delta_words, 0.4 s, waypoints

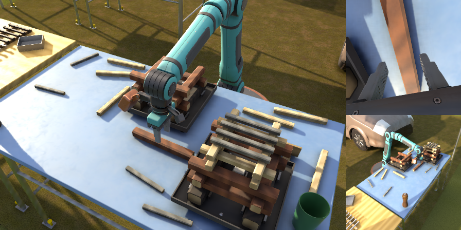R -43 782 747, 0 100 1, -50 1 -87, 53. Base. Camera 849, 0 68 74, 100 1 0

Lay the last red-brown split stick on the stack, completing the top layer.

R right 1 down 49 near 3 tipaway 0 B500500500
